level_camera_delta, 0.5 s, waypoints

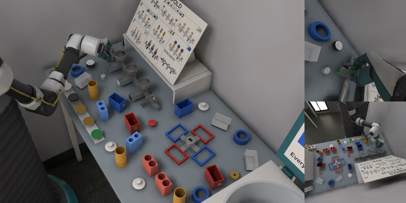R -202 1091 1259, 46 87 19, -35 -1 94, 15, tips 16 30 124, 24 59 125, 6 60 126, -10 43 56, -22 41 51. Base. Camera 1186, 0 74 67, 100 0 0

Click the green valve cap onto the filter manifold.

R499514500500500500485t500513497i499495498m500493497r500500500l500500500 B500500500
